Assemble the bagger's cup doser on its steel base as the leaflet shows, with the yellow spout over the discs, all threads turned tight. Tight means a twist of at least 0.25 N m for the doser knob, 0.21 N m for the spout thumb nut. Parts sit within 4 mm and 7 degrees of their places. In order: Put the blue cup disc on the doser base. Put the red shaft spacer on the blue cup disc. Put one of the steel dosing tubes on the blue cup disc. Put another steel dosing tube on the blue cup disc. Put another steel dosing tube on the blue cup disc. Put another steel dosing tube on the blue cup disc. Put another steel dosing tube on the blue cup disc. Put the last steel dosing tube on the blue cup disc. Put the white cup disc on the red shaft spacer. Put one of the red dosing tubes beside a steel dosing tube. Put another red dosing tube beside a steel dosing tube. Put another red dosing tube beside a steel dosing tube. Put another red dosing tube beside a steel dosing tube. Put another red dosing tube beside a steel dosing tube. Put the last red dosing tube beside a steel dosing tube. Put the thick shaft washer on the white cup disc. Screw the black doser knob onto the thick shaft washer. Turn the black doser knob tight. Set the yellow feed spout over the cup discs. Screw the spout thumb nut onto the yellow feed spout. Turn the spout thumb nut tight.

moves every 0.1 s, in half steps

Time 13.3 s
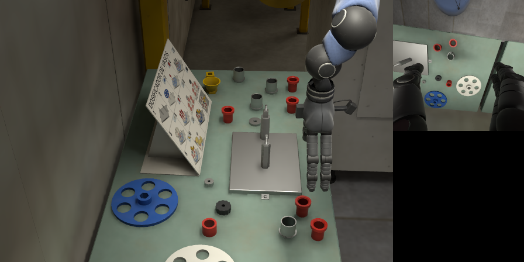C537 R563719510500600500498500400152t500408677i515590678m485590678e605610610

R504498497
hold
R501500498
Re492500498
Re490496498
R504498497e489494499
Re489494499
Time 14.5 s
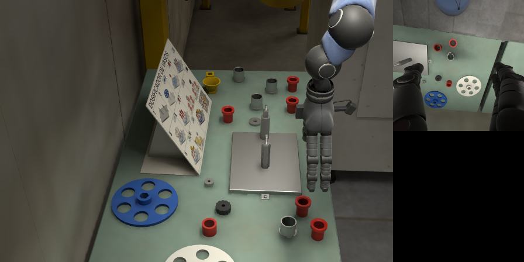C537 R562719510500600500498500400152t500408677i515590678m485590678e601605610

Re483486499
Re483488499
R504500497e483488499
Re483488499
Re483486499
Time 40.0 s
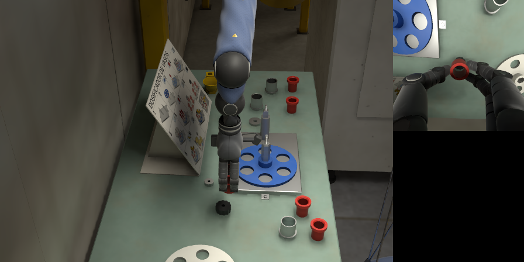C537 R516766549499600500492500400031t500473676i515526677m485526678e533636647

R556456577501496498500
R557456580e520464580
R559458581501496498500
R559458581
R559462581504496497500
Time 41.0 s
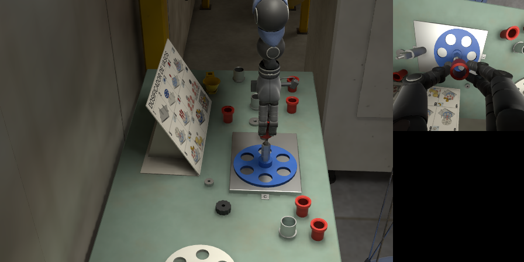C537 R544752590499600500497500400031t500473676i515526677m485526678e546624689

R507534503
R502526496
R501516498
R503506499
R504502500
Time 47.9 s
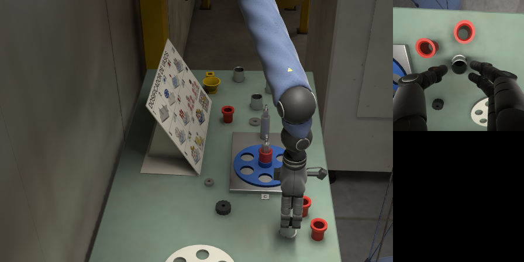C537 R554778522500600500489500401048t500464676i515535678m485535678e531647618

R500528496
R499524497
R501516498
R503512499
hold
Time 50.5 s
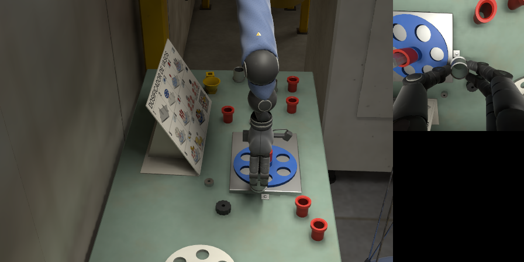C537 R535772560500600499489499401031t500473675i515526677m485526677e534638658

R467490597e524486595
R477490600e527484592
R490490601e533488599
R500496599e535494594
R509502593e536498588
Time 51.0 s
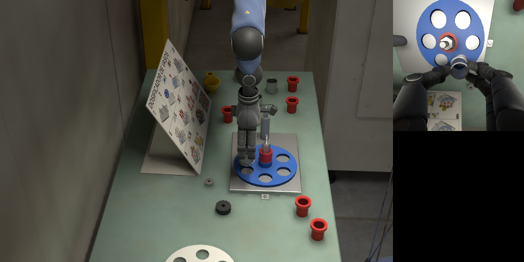C537 R530771588500600499489499401031t500473675i515526677m485526677e542635684

R511506571e529502565
R509512546
R505514522
R502510505
R503508499
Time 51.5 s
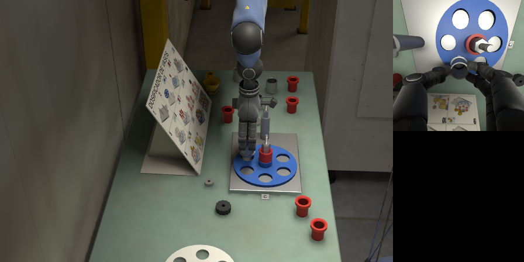C537 R531774600500600500489500401031t500473675i515526677m485526677e547636694

R503506499
R503502499
hold
hold
hold
R499498497498500499500
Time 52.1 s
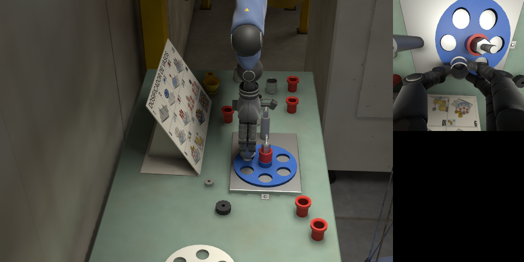C537 R531776600500600500489500401031t500473675i515526677m485526677e547637694

hold
R501502498498500499500
R501504498
R501506498
R504504497
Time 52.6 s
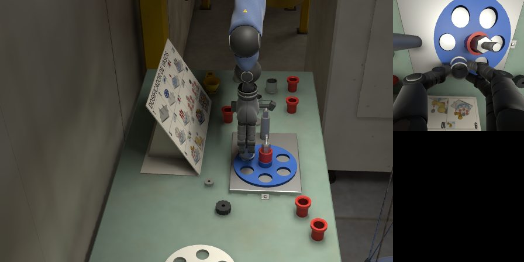C537 R530777600501600498489499401031t500473675i515526677m485526677e547639695

R504504497
R503504499
R503504499
R501502498
R501500498
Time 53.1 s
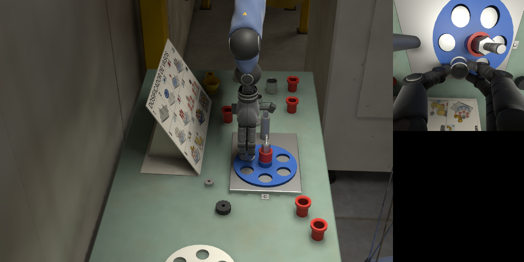C537 R531779600501600498489499401030t500473675i515526677m485526677e547640695

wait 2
Rt500512496i500490497m500490497
Rt500499500i500499500m500499500
R503498499500502500500t500498500i500501500m500501500
Rt500498500i500503500m500503500
R503498499501502498500t500497500i500504500m500504500
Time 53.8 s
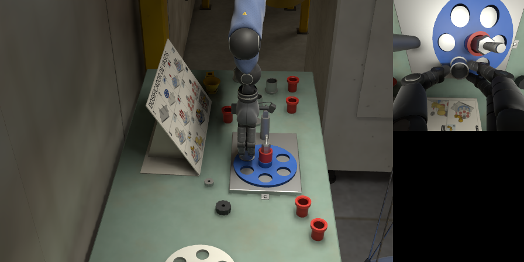C537 R531779600501600498488498401036t500471676i515529678m485529678e547640695

R504496497
R502478496502500501500
R501462503501496503500t500498500i500502500m500502500e506472507
R501458531500490500500e521464536
R502462567500488500500t500498501e539470563
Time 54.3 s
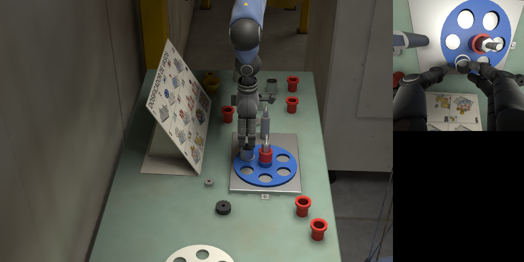C537 R531772605501600499492499400043t500467676i515532678m485532678e549635698

R501476591500486500500t500498501e552480582
R503486601500482500500e558488587
R504488604502480501500e561490586
R510494602502480501500e561492577
R515496600502480501500e572514587
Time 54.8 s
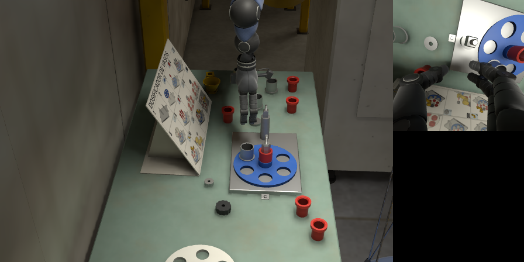C537 R532769633500600499510499400044t500466677i515533678m485533678e565630720

R519496602502480501500e581532591
R523500601502480501500
R526500600502478501500
R531504599502478501500
R533504595502480501500e591532569
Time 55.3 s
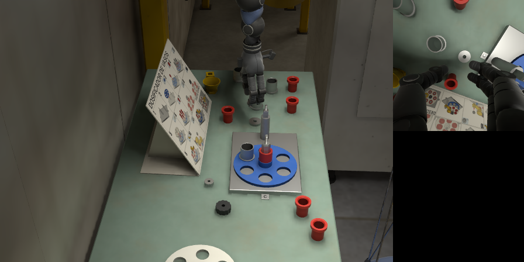C537 R538770662500600499530499405044t500466677i515533678m485533678e588636742

R533506589503480499500
R531510579503482499500
R523512555502488501500
R516514532
R507512514
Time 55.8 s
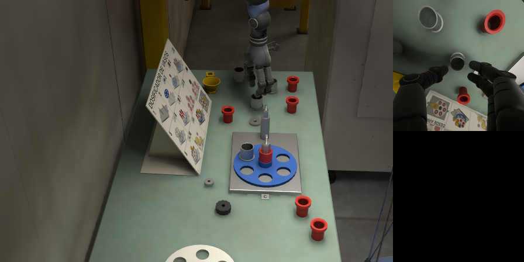C537 R545774678500600500540500408044t500466677i515533678m485533678e606641754

R503510504
R501506498
R501502498
hold
R503498499
hold
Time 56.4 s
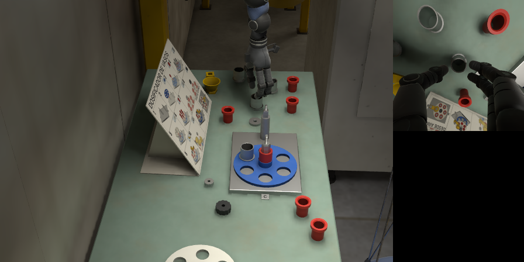C537 R545776679500600500540500408044t500466677i515533678m485533678e606642754

hold
R503510499t500498500i500502500m500502500
R504524500
R504526500
R503522499m500501500
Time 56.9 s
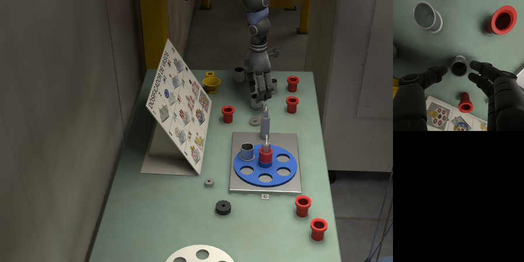C537 R545781679500600500540500408048t500464677i515534678m485534678e605644754

R503516499e505524504
R503510499e510526507
R503504499
hold
hold
Rt500504500i500496500m500496500
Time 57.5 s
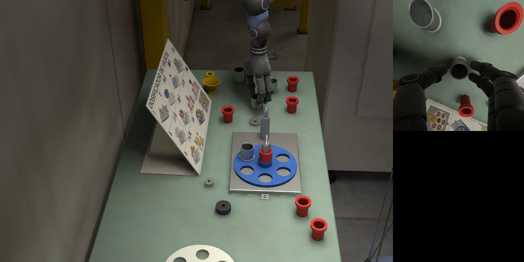C537 R545783679500600500540500408048t500464677i515534678m485535678e606648754

Rt500511500i500489500m500489500
Rt500507498i500495499m500495499
Rt500502500i500498500m500498500
Rt500503500i500498500m500498500
Rt500513497i500490498m500489498
Rt500523492i500483495m500482495
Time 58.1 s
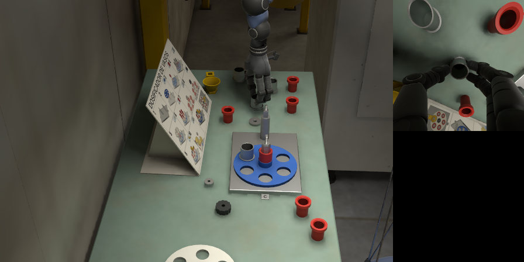C537 R545783679500600500540500408033t500472676i515527678m485528678e606648754

Rt500523491i500483494m500482494
R502494496t500523491i500483494m500482494
R497482488t500522492i500483495
R492470474500498500500
R480466449500492500500
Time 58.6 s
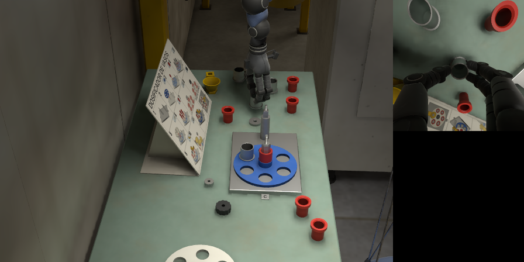C537 R544781677500600500541500409031t500474676i515526678m485527678e604647753

R470468424500488500500t500523491i500482494m500481494
R460470411500486500500e419486446
R457474407500486500500t500522491e417484441
R457474404500484500500
R458478405500482500500
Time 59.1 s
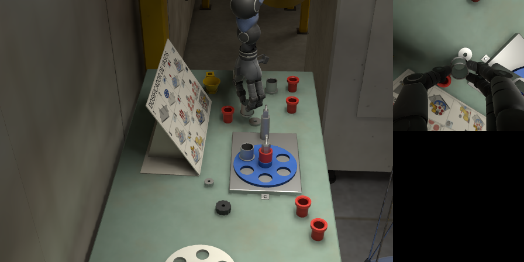C537 R533774654500600500552500415031t500474676i515526678m485527678e583643739

R466478402500482500500
R480480398499480502500e432494433
R499482398499478502500e438490434
R523484400500478500500e448494442
R544490406500478500500e455504446
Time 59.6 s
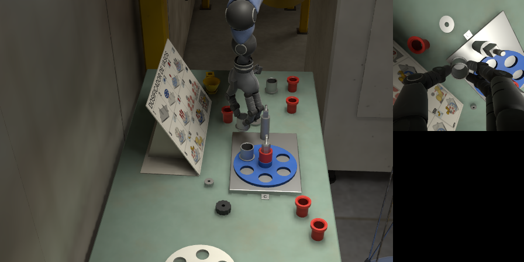C537 R530770626500600500568500426031t500474676i515526678m485527678e564641720

R561494414497476501500e462504449
R565502427497476501500
R559508440500480500500t500521492m500482494
R545516457500488500500
R525518474498496499500
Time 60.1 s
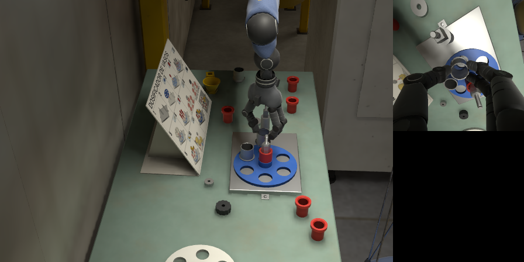C537 R544772608499600500580501440031t500474676i515526678m485527678e554643707

R511516492
R504510497
R503506499
R504504497
hold
